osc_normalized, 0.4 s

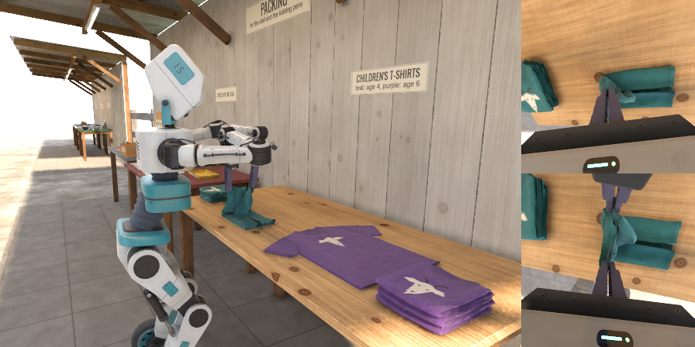R 321 -29 148, 5 19 -98, 10 -98 -18, 4. L 450 -7 147, -9 17 -98, 9 -98 -17, 4. Base. Camera -188 -1575 506, 39 90 -18, 92 -40 0

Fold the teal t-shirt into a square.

[0.003, 0.072, 0.000, -0.005, 0.001, 0.062, 0.96, 0.000, 0.109, 0.000, 0.004, 0.012, 0.064, 0.97, 0.000, 0.000, -0.071]
